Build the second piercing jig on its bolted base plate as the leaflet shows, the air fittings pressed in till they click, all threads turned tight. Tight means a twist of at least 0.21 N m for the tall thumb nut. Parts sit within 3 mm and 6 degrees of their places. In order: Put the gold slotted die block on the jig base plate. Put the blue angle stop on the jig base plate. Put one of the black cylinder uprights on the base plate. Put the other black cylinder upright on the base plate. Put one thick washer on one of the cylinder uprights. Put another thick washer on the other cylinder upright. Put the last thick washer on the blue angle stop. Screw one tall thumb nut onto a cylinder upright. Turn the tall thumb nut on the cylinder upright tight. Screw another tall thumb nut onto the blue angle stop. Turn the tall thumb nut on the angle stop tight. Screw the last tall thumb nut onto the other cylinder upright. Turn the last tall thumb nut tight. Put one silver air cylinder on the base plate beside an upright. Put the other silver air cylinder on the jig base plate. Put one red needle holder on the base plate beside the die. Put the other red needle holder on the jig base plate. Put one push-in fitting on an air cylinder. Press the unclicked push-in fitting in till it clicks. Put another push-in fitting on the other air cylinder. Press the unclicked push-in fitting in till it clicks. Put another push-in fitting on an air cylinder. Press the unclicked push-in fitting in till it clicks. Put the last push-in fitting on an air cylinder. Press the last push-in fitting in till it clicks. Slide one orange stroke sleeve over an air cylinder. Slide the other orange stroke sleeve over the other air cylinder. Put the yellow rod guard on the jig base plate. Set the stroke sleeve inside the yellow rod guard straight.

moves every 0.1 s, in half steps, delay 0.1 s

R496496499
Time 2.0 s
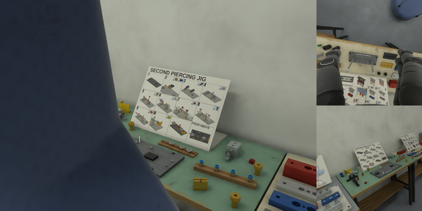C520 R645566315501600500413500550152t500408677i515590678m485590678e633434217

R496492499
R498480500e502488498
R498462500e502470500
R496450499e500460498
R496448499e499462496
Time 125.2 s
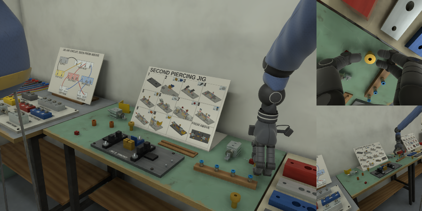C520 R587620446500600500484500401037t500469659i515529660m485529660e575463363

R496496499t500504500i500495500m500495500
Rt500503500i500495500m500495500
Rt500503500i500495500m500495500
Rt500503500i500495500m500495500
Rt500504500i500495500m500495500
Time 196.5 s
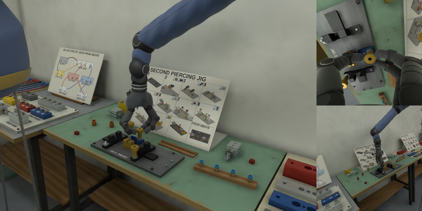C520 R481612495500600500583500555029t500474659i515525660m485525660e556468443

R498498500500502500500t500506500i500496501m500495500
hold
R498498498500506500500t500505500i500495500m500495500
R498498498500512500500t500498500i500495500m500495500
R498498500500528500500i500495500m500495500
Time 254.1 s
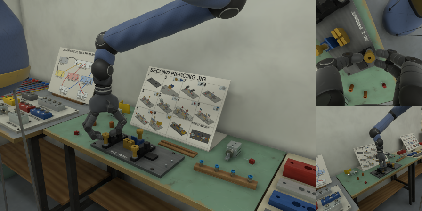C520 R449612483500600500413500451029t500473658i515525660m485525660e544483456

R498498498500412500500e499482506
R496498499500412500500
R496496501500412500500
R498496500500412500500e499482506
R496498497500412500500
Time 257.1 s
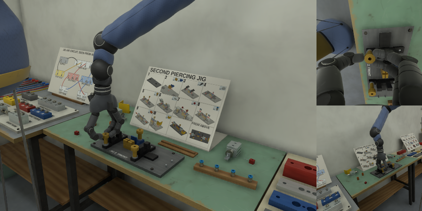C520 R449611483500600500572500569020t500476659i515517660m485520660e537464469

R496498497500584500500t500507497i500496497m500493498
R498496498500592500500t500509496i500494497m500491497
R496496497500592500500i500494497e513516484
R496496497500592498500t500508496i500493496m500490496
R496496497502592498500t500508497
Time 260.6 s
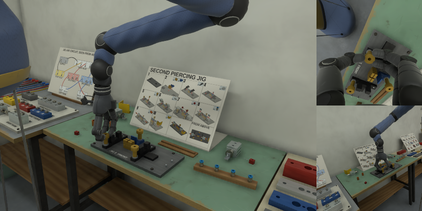C520 R449612483500600501522499597017t500478659i515516660m485519661e545489453

Rt500507497i500496498m500493497
R498496498500496500500t500502499i500498499m500497499
R498496498500486500500t500499500i500501500m500501500
R498496498500472500500t500498500i500502500m500502500
R498498498500446500500t500497500i500503500m500504500e499486504
R498498500498424500500t500496500i500504500m500505500
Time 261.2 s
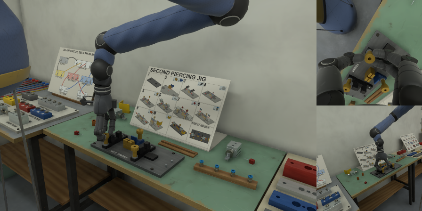C520 R449611482500600501505499600021t500476659i515518661m485521661e545488453

R498496500500414500500t500498500i500507500
R498498500500412500500i500505499m500502499
R498498500500412500500m500500499e501486504
R498496500500412500500i500501500
R498496500500410500500e501480506
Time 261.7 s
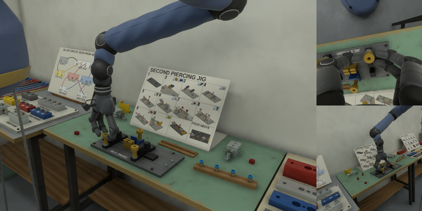C520 R449611483500600501429500571029t500474659i515524660m485525660e544484455

R498498500500410500500
R498498500500412500500
R498498498498412500500e499486506
R498496500500412500500
R498496502500412500500e501480506
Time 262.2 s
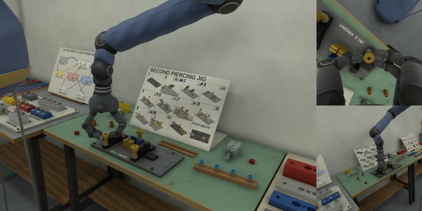C520 R449611483500600500400500492029t500474659i515525660m485525660e543480458

R498498500500412500500
R498498500500412500500
R496498499500412500500e499482508
R496496499500412500500
R496496499500412500500
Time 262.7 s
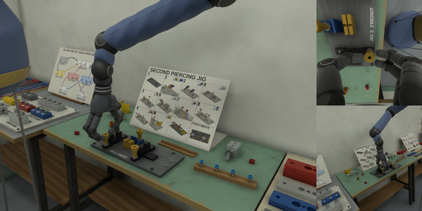C520 R449611483500600501441500419029t500474659i515525660m485525660e542475461

R496498499500412500500e497484507
R498498500500412500500
R498496498500412500500
R496496497500412500500e494480509
R496498499500410500500
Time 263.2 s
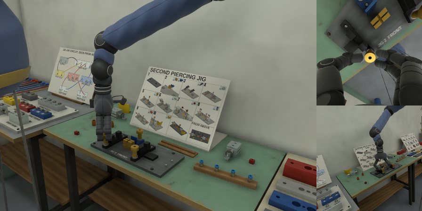C520 R449611483500600500523500403029t500474659i515525660m485525660e540471464

R496498499500410500500
R496498497500412500500e492484509
R498496498500412500500
R498496498500412500500
R496498497500412500500e496478509
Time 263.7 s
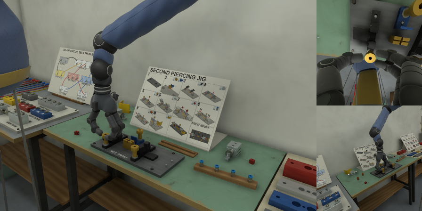C520 R449611483500600500589500454029t500474659i515525660m485525660e537466468

R496498497498412500500
R496496497498412500500
R499498496500412500500
R500498498500412500500e494478509
R498496498500414500500
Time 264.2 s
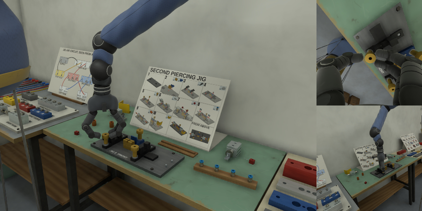C520 R448612483500600500593499538029t500474659i515525660m485525660e535461471

R498496498500424500500e515512485
R498498498500438500500
R500500498498464500500
hold
R496496499
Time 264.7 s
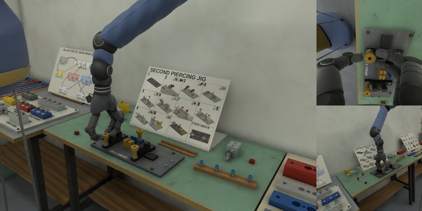C520 R449612483500600500559500581029t500474659i515525660m485525660e534460472

hold
Rt500504500i500496500m500496500
Rt500505500i500495500m500495500
R498498498500502500500i500495500m500495500
R498498500500506500500t500503500i500495500m500495500
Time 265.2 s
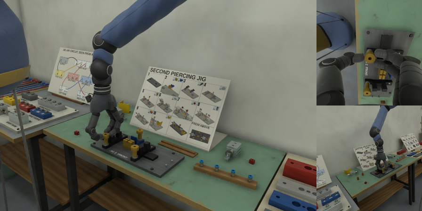C520 R449611483500600500559500580021t500477659i515521660m485521660e534460472

R498498500502512500500t500498500i500495500m500499500
R496498499502528500500i500495500
R496498499500548500500t500502499i500499499m500498499
R496498497500568500500t500506497i500497497m500494497
R496498497500584500500t500509495i500495496m500492496
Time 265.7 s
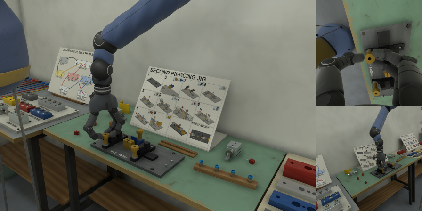C520 R449611483500600500580500560019t500477659i515517660m485520661e535461470

R496498497500590500500t500508496i500494497m500491496
R496498497500592498500e510520488
R496498497500592498500
R494496497500592500500
R496496497502592500500e514516482
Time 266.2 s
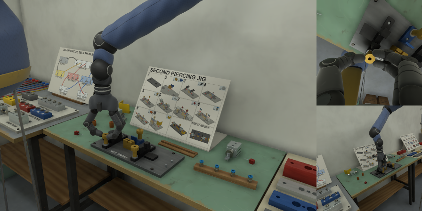C520 R449611483500600500597500477017t500479658i515517660m485520660e538467467

R496498497502592500500
R494498497500592500500
R494496497500592500500
R494496497502592500500e507516485
R494498497502592498500
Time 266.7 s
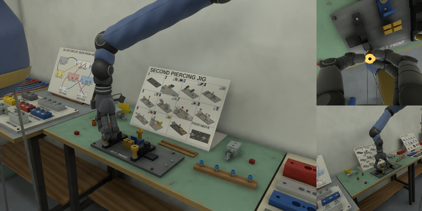C520 R449611483500600500543500410017t500479658i515517660m485520660e541473463

R493498497500592498500
R492496499500592500500
R492496499502592500500e509518483
R492496499502592498500e508516487
R492496499502592498500e507518487
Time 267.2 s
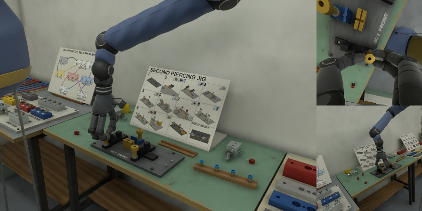C520 R450612483500600500457500410017t500479658i515517660m485520660e543477459

R492496500502594500500e507516485
R494496501500592500500e507514487
R494496501500592498500
R494496501500592498500
R494496501502592498500e507514487
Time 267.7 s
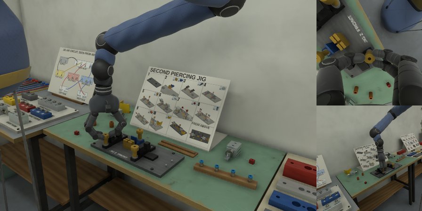C520 R449612482500600500403500478017t500478658i515516660m485519660e544482456

R496496501502592498500
R496496501500592500500
R496496501500592500500e504510491
R496496501500592498500
R496496501500592498500
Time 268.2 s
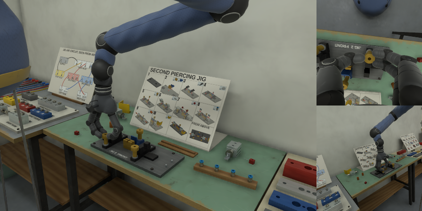C520 R449612482500600500421500562017t500478658i515516660m485519660e545486453

R496496501500592498500e506514489
R496496499500592500500
R496496499500590500500e504510489
R496496499500580498500
R496496499500564498500
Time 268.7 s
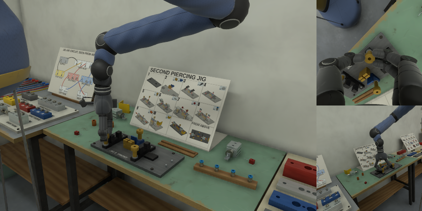C520 R449612483500600501497499600017t500478658i515516660m485519660e545490452

R496496497500536500500
R496496497500512500500
Rm500491495
hold
Rt500505498i500496498m500493496
Rt500502499i500499499m500497499
R498496498498496500500t500499500i500501500m500501500
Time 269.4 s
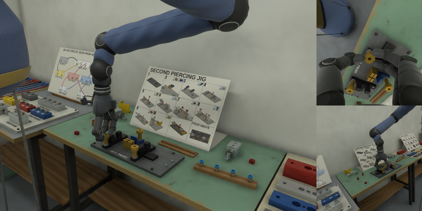C520 R449612483500600501521499598017t500478658i515516660m485520661e545492451

R498496498500486500500t500498500i500502500m500502500
R498496500500472500500t500496500i500503500m500503500
R498496500500446500500t500496500i500504500m500504500e504488501
R498498500500424500500i500506500m500504500
R500498498500414500500t500499500m500502499e504482503
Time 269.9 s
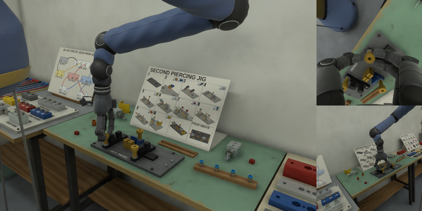C520 R449611483500600501497499600024t500475658i515520660m485523661e545491452

R500498498498412500500
R498496500500412500500
R498498500500412500500
R498498500500412500500e501484504
R498498500500412500500
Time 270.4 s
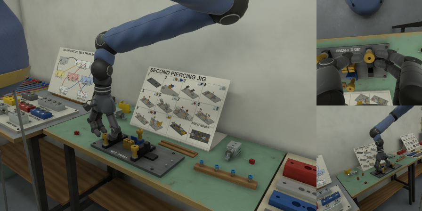C520 R449611483500600501418500557029t500473658i515524660m485525660e545486454

R498496500500412500500
R498496500498412500500e501484506
R498498500498410500500
R496498499500412500500e499482508
R498496502500412500500
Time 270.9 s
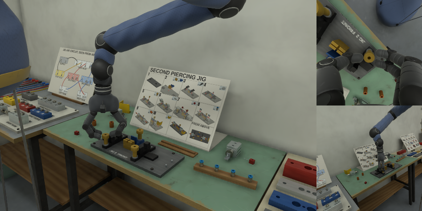C520 R449612483500600500402500482029t500473658i515525660m485525660e544483456

R498498500500412500500
R498498500500412500500
R498496500500412500500e499484506
R496496499500412500500
R496498499500412500500e497484507
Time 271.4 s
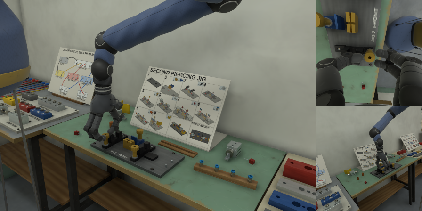C520 R449611483500600500449500414029t500473658i515525660m485525660e543479459

R496498497500412500500
R496496499500412500500e501480506
R496498497500412500500
R496498497500412500500
R496496497498412500500e499482508
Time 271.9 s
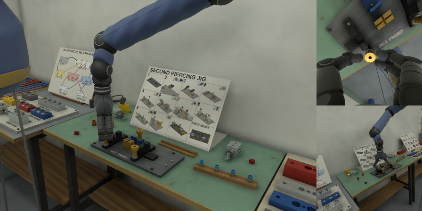C520 R449611483500600501532501405029t500473658i515525660m485525660e541474462

R498496498498412500500
R496498499500412500500e497482507
R496498497500412500500
R498496498500412500500e497478507
R498498498500412502500
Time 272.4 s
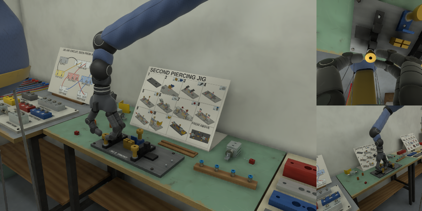C520 R448611483501600501593500463029t500473658i515525660m485525660e539469466

R496498497500412502500
R499498496500412500500
R498496498500412500500e492476511
R498496500498414500500
R498496500500424500500
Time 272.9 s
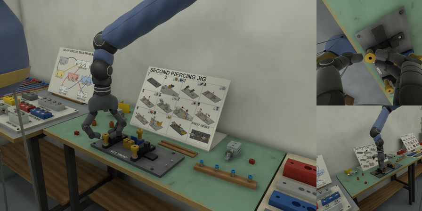C520 R449612483500600501589500546029t500473658i515525660m485525660e537463469

R499498496500438500500
R499498496500464500500
hold
hold
Rt500506500i500496500m500496500
